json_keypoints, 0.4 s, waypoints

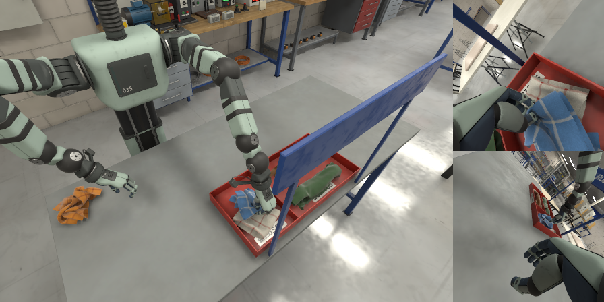R 339 -192 100, 0 -1 -100, 53 85 -1, 40, tips 12 13 104, 17 66 106, 4 65 105, -10 66 102. L 641 167 46, -26 -1 -97, -96 -2 26, 0, tips 14 -37 103, 25 -45 105, 4 -45 106, -11 -38 102. Base. Camera 922 -155 770, -58 39 -72, 57 82 -1
{"right": {"points": [339.0, -191.8, 220.4, 322.8, -217.7, 100.6, 354.7, -167.1, 100.3], "thumb": [12.4, 13.3, 104.2], "index": [17.4, 65.9, 105.7], "middle": [3.6, 65.5, 105.3], "ring": [-10.5, 66.0, 102.4]}, "left": {"points": [672.7, 168.4, 161.9, 631.7, 166.8, 48.7, 651.0, 167.3, 43.5], "thumb": [14.3, -36.9, 102.7], "index": [24.7, -44.7, 105.3], "middle": [4.0, -44.6, 105.8], "ring": [-10.5, -38.5, 102.5]}, "base": [0.0, 0.0, 0.000]}

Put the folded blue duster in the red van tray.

{"right": {"points": [339.0, -191.4, 220.5, 322.7, -217.5, 100.7, 354.8, -166.6, 100.4], "thumb": [12.2, 13.1, 104.2], "index": [17.7, 65.7, 106.1], "middle": [3.7, 66.2, 105.7], "ring": [-10.5, 65.6, 102.5]}, "left": {"points": [682.3, 168.3, 157.4, 642.6, 166.5, 43.8, 662.0, 167.0, 38.8], "thumb": [16.0, -58.6, 91.1], "index": [16.0, -29.9, 97.8], "middle": [3.7, -35.5, 100.3], "ring": [-10.5, -39.2, 102.4]}, "base": [-0.1, 0.1, 0.000]}
